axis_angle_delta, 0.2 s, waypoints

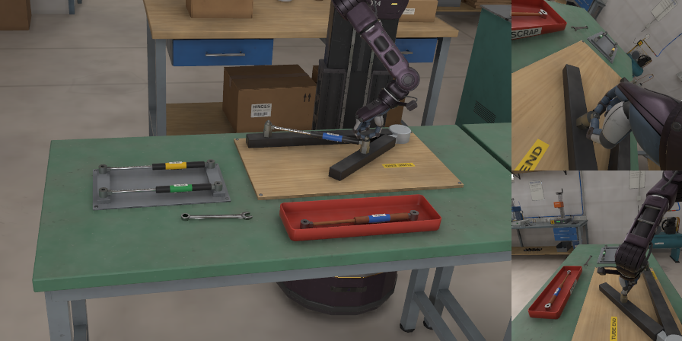R 520 -107 70, 0 0 -100, 9 -100 0, 4, tips 13 26 90, 15 49 92, 6 36 55, -8 34 50, -18 33 45. Base. Camera 2119 -576 843, -87 9 -48, 7 100 6

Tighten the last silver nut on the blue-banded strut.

position: 0.2 -0.3 0.0; rotation: 0.01 0.00 1.00 52.5; gripper: 1.4; thumb: 0.1 -0.5 0.1; index: -0.1 0.8 -0.1; middle: 0.0 0.0 0.6; ring: 0.0 -0.1 0.3; little: 0.1 -0.1 0.2
base: 0.0 0.0 0.1
